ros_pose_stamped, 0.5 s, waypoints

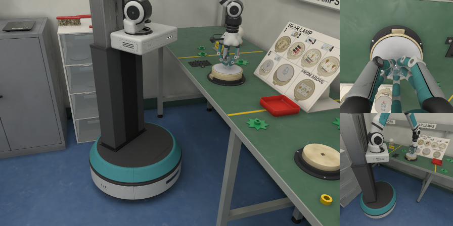R 511 143 888, 0 0 -100, 1 100 0, 16, tips 0 -16 146, 16 -7 146, 8 14 147, -9 12 146, -17 -5 147. Base. Camera 1034 -1137 1387, -48 71 -51, 82 57 2
pose: {position: {x: 0.5112, y: 0.1428, z: 0.8879}, orientation: {x: -0.006, y: -1.000, z: 0.002, w: 0.001}}
gripper: {position: 0.0158}
thumb: {thumb_x: 0.0000, thumb_y: -0.0164, thumb_z: 0.1464}
index: {index_x: 0.0161, index_y: -0.0067, index_z: 0.1465}
middle: {middle_x: 0.0076, middle_y: 0.0143, middle_z: 0.1466}
ring: {ring_x: -0.0090, ring_y: 0.0121, ring_z: 0.1464}
little: {little_x: -0.0169, little_y: -0.0045, little_z: 0.1473}
base: {forward: 0.0000, left: 0.0000, turn_left: 0.000}

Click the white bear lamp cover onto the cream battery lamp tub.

pose: {position: {x: 0.5111, y: 0.1429, z: 0.8933}, orientation: {x: -0.004, y: -1.000, z: 0.001, w: 0.003}}
gripper: {position: 0.0013}
thumb: {thumb_x: 0.0000, thumb_y: -0.0035, thumb_z: 0.1395}
index: {index_x: -0.0023, index_y: 0.0007, index_z: 0.1347}
middle: {middle_x: -0.0020, middle_y: -0.0031, middle_z: 0.1351}
ring: {ring_x: 0.0018, ring_y: -0.0028, ring_z: 0.1356}
little: {little_x: 0.0033, little_y: 0.0014, little_z: 0.1353}
base: {forward: 0.0001, left: -0.0004, turn_left: 0.000}
